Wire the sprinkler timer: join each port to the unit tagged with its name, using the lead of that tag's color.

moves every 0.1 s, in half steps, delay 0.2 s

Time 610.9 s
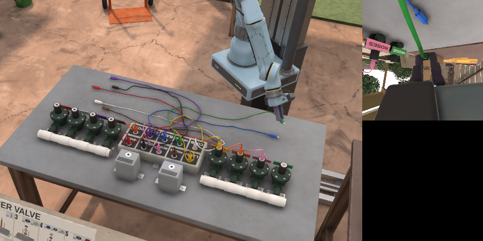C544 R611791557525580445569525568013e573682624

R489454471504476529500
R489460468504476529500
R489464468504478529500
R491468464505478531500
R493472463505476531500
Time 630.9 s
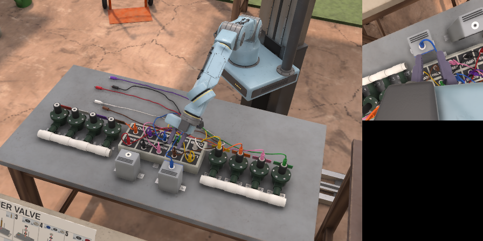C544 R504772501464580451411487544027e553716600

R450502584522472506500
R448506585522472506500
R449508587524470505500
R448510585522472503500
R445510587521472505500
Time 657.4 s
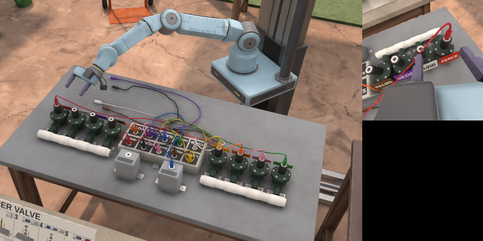C544 R407777575451549428416496554068e495741662

R509478513
R504494502503500498500
hold
hold
R506502501507494502460
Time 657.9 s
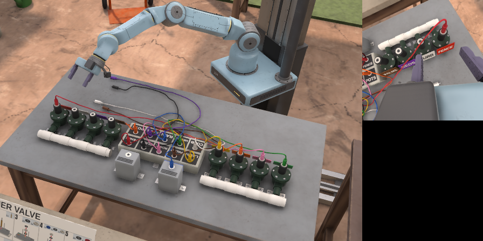C544 R409772578454559433416496554068e498734661

R511506502516490505460
R517508503523486508460
R521512505526484508500
R522514506529482509500
R524512505531480509500
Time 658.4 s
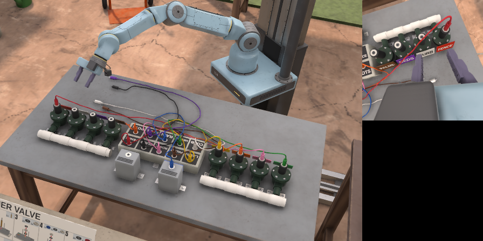C544 R413774579457566438412484544031e499732660

R524512505531480509500
R520514507531480509500
R520514507531480509500
R522512506530480510500
R522512506531480509500
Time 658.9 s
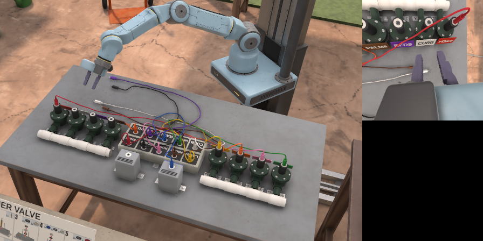C544 R419778581461579452408466519027e502728655

R522514506531480509500
R520514507530482510500
R519512509530482510500
R519514506531480509500
R519514506531480509500
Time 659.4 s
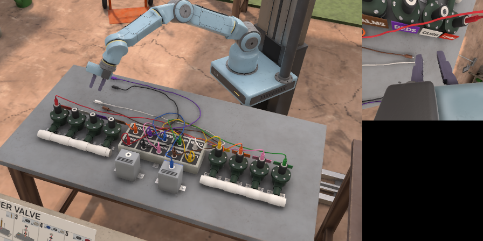C544 R424781583461587469411456490027e506724651

R519512509531482509500
R518512507530482510500
R518516507531480509500
R518514507531480509500
R518514507531480509500
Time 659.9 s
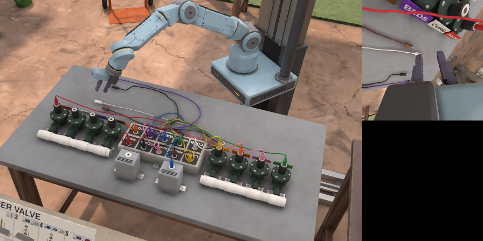C544 R430785585457589487419456461027e510722645

R516514508530480510500
R516516508530482510500
R514518509531482509500
R512518506531480509500
R512518506530480510500
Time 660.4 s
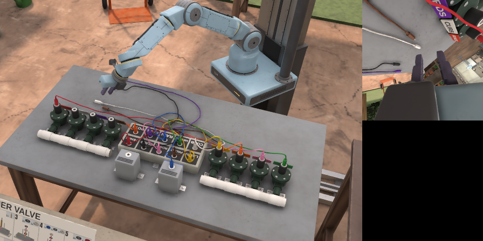C544 R434790587450586504433464435027e515720639

R513518508531480512500
R510520507531480509500
R508524507531480509500e509508479
R506528508531480509500
R503530508530482510500
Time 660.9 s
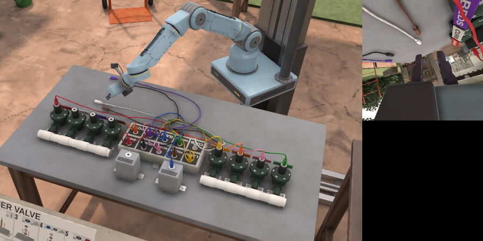C544 R437796589440578518450481415027e519720632

R499534508530482510500
R493534508523484508500
R489530505516488505500
R494518505510494503500
R498508501
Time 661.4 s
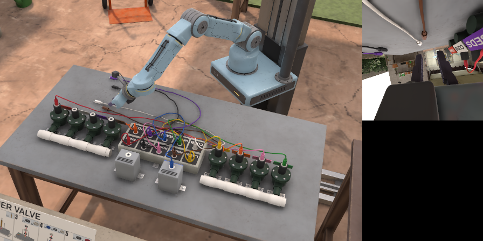C544 R436804591431568525465499406027e521725626

hold
hold
R491506501498506497500
R484512505496512491500
R477520509494516485500
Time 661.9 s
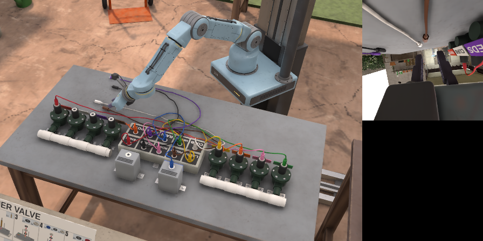C544 R435805592431568526465500406027e520727625

R475524510493516483500
R479532508495512489500
R484536505495508494500
R491532501498504497500
R496526501
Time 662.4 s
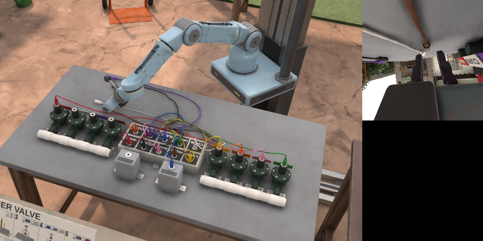C544 R429813594443576530453500411027e513737627

R500516500
hold
hold
R500504500500500500473
hold
hold
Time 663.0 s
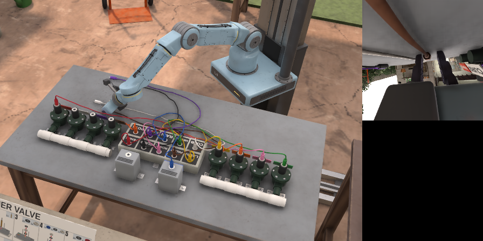C544 R429816594443576530453500412027e512739626

hold
hold
hold
R506482498496502495500
R511458495490506493500
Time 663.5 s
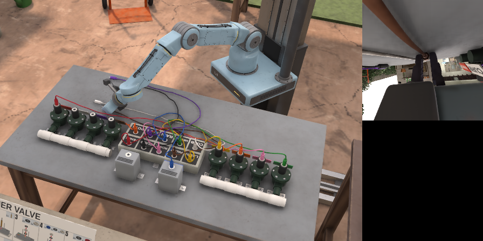C544 R429816594443576530453500412013e512739626

R515434489484510492500
R518428484481512487500
R520428480477512485500
R521428477474514484500
R521430477474516484500
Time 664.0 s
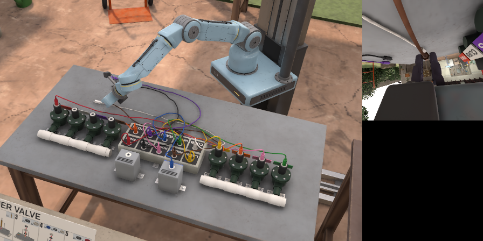C544 R432802591452584524446493416013e513730631

R520434476474516484500
R518436474473516483500
R517440473471516481500
R517448473471516481500
R514454472470516482500
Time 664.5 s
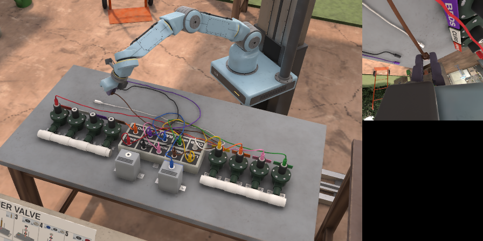C544 R438783584468594507432482428013e514725636

R512460472471516484500
R512466472473516483500
R512474472471516481500
R507478472470518482500
R504484472470518482500
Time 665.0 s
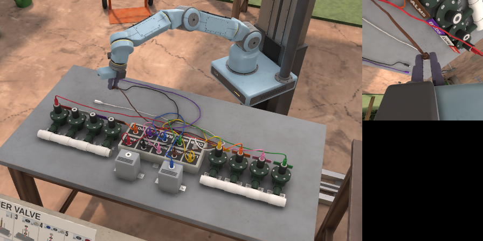C544 R442772576483597485419477445013e512726638

R506488471470516482500
R504494472473516483500
R504496472471516481500
R502500469470516482500
R502504472471516484500
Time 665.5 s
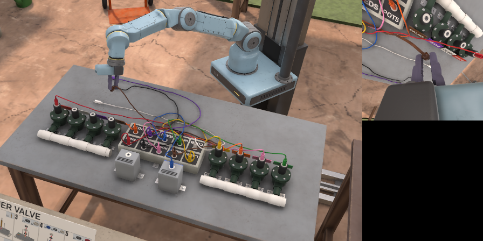C544 R443768568494592460408479466013e508729641

R500506470471516484500
R500508470473516483500
R499512471474514484500e481518521
R498518470475514486500e480522520
R497528465475514486500
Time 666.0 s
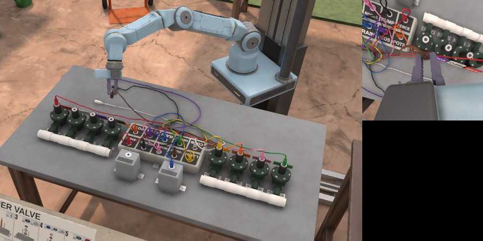C544 R443769560500578438402488485013e504732646

R496534464478512487500
R495542466483508490500
R494542472491506494500
R498524484
hold
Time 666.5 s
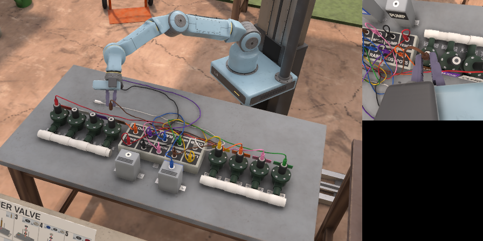C544 R442778551501565424400498497013e500741646

R498500501
hold
hold
hold
R500502500
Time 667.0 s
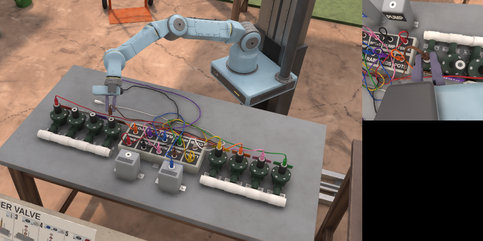C544 R442780550501564424400498498013e500742646

R502506499
R500510497
R500512497
R502512496
R502510499
R500510500
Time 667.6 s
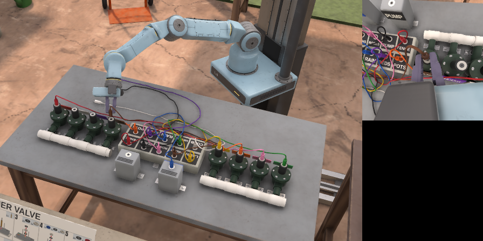C544 R442782549501565424400498498013e500743645

R500510500
R500512500
R500512500
R500518500
R500522500
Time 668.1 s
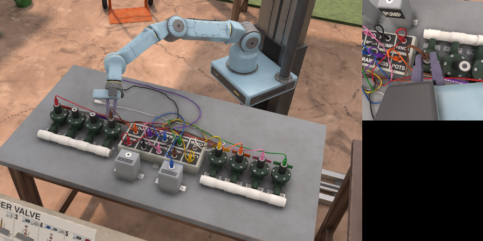C544 R442784549500564423400498498013e499743646

R500526497
R500524497
R500528497
R502530496
R502530496
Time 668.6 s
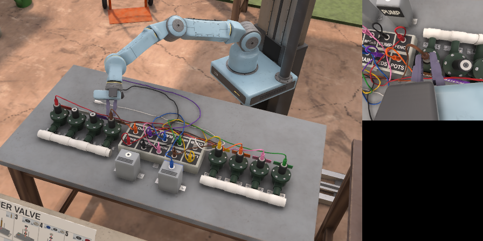C544 R442786550500564423400497498013e499744647

R502534496
R502540496
R499504496503500498500
hold
R500500497
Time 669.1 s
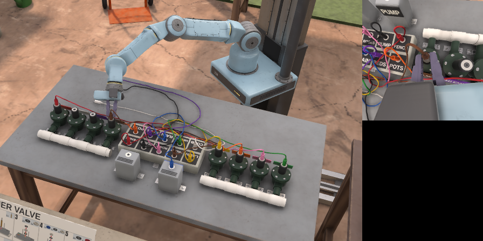C544 R442787550499563422400497498014e498744647

hold
hold
hold
R502498496500498500500
R502496496
hold
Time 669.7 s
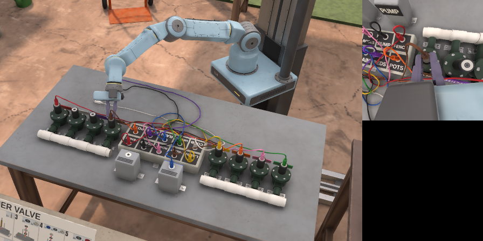C544 R442787550500564423400498498013e499744646

hold
R500500500500500500500
hold
hold
hold
R502500499500500500513
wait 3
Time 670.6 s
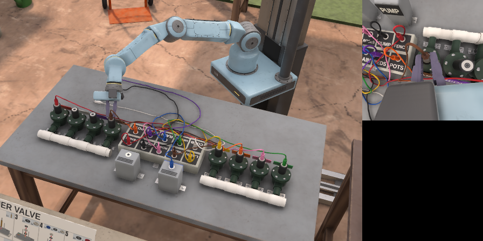C544 R442787549501564424400498498023e499744646

R500494507
R504476519501498502500
R507452530506496505500
R505432534513492511500
R504432539519488513500
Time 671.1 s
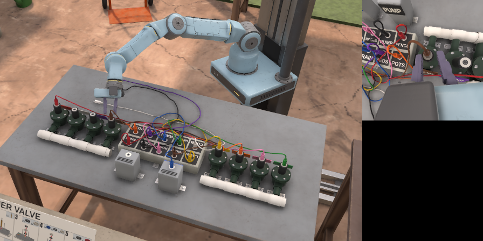C544 R443782553500566425400496496027e499739649

R504454549525484517500
R504480559527482520500
R502496568527480520500
R502504570527482520500
R502510568529482519500
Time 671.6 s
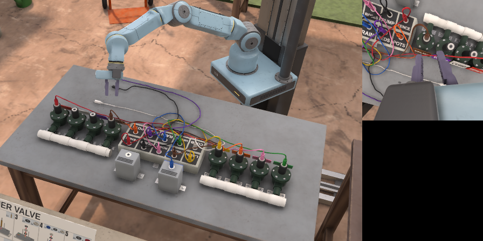C544 R444771567499581441404483479027e504726653

R504512569529482519500
R502514570528482522500
R503514572528482522500
R504516574529482519500
R503518572529482519500
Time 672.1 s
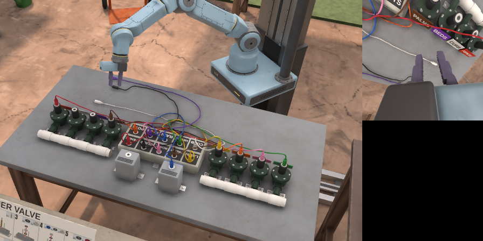C544 R445775586490592463414473458027e509715660

R500518572527482520500
R501518573528480522500
R501518573528482522500
R502520570527482520500
R501520569529482519500
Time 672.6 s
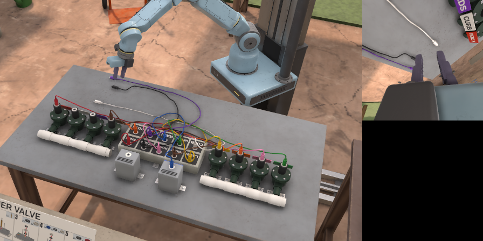C544 R446780606476596485428472436027e516705665

R499522570529482519500
R498524568528482522500
R497524567527482520500
R494528564527482520500
R492532563528482522500e512492489
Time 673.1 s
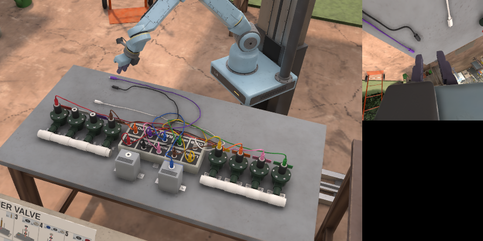C544 R446787625459591503446479419027e522699666

R489536560528482522500e507498480
R485540558528482522500
R482546550527484520500
R479552543526484518500e493528443
R477550529521486515500e485534449
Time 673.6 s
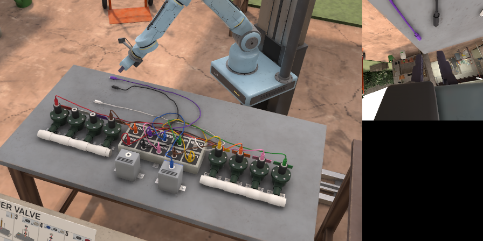C544 R442797641441579517463493407027e524699659

R482538516514490509500e484530467
R489520508506496505500
hold
hold
R488506504
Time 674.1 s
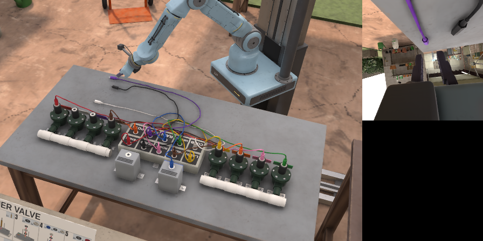C544 R438806646433572521471501404027e521705651

R474516509500498500500
R465526510
R465528510
R476532508
R488530504
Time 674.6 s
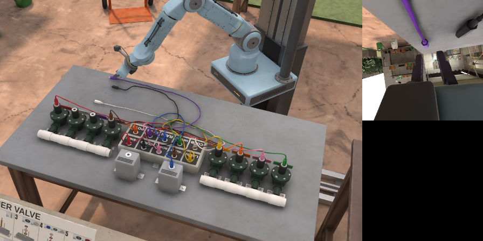C544 R432810648433572520471501404027e516711652

R497524500
R500520500
R500512500
hold
hold
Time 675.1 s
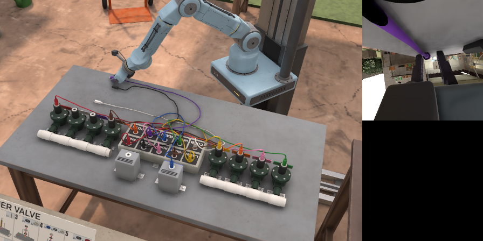C544 R430816648433571520471500404026e513715651

R500506500500500500474
hold
hold
R500506503500500497500
hold
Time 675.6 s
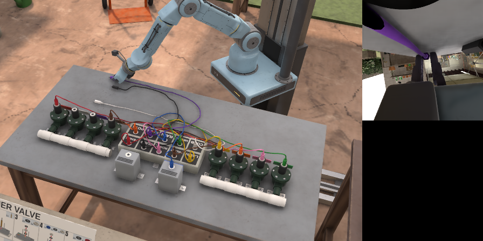C544 R430816648432571520472499404014e513715652

hold
R506484498496504498500
R510462493491508494500
R511442482484512492500
R512438476480516493500
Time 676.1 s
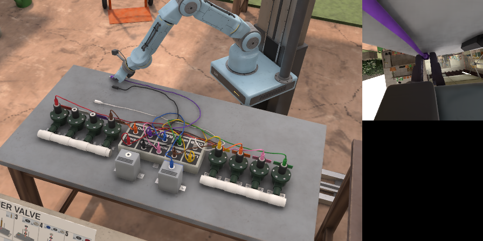C544 R431812647435573519469497405013e515712652

R512440472479520491500
R510442470477520489500
R508444464475520489500
R509446461473520490500
R509446459473522490500
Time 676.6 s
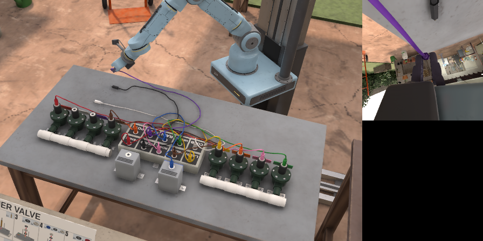C544 R434796639444582513452482414013e520703661

R508446460475522489500
R507450458475522489500
R504454455472524488500
R505460452472522488500
R502464452473522490500
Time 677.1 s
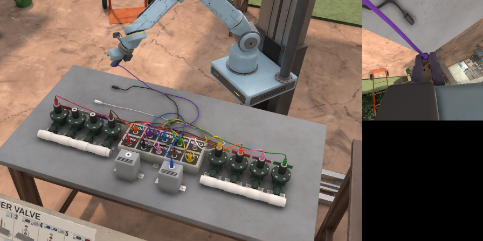C544 R436782628455589502433468433013e521700666

R498468450472522488500
R497472448472522488500
R497476448472524488500
R497480445473522490500
R493482443473522490500
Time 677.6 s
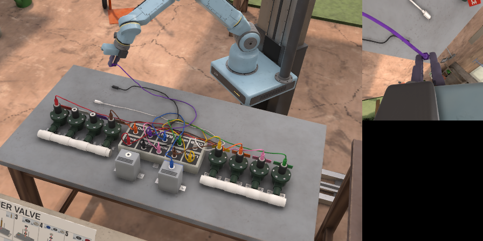C544 R436773614463592487418461458013e519703665

R492486444473522490500
R492490444472522488500
R490492443472522488500
R488494442473522490500
R488498442473522490500
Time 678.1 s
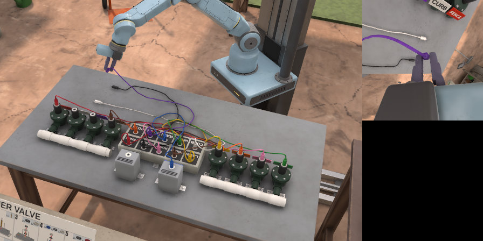C544 R433769598468590471408464487013e514709661

R485500439473524490500
R485502439473522490500
R487504438473522490500
R485506442473522490500
R486506441473520490500
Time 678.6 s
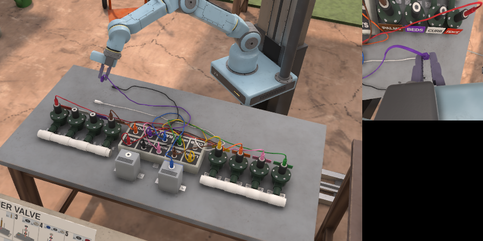C544 R429769582469584456405473516013e509717654

R485510442474520492500
R486512443477520492500
R486516443477518492500
R485524442477518492500
R483532443480516493500
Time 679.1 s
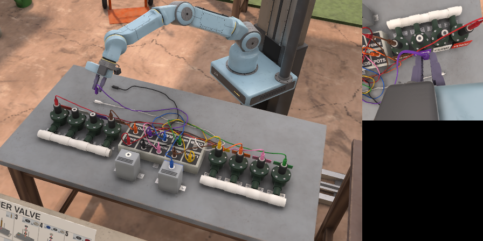C544 R425772566467575443408488538013e506728646

R487538452486510495500
R491538464490506497500
R495520484
hold
R500498500
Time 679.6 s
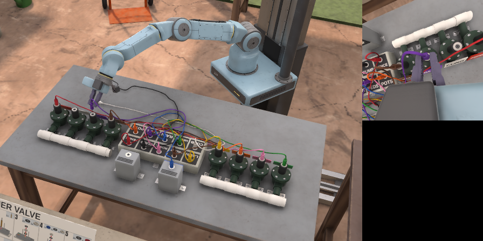C544 R422781555464570438412497547013e504741638

R500500500
hold
hold
R500500500
R500504500
R500510500
